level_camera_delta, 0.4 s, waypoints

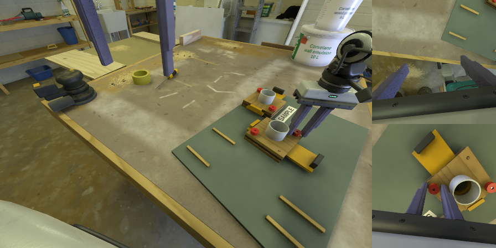R 370 355 336, -1 100 0, -98 -1 21, 33. L -98 110 286, 0 100 0, 94 0 -33, 128. Base. Camera 1300, 0 69 72, 100 0 0

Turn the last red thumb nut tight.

R500500500500500500470 L501500501 B500500501
